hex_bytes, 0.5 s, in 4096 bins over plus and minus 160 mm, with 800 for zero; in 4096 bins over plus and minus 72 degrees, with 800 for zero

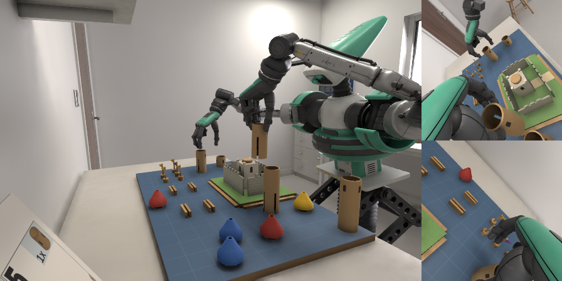R -18 196 1017, 0 100 0, -83 0 -56, 67, tips 15 5 125, 24 87 126, 7 88 125, -10 40 66, -21 39 60. L 135 87 700, -1 100 -1, 46 -1 -89, 37, tips 15 -20 125, 24 -71 125, 6 -71 125, -10 -42 56, -22 -42 51. Base. Camera 347, 0 18 98, 100 3 0

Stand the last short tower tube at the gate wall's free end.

58581787D8027F49374D8800800800800800800800800800800800800800800800C9A5E99E080D7FBC4FC59800800800800800800800800800800800800800800800800800800
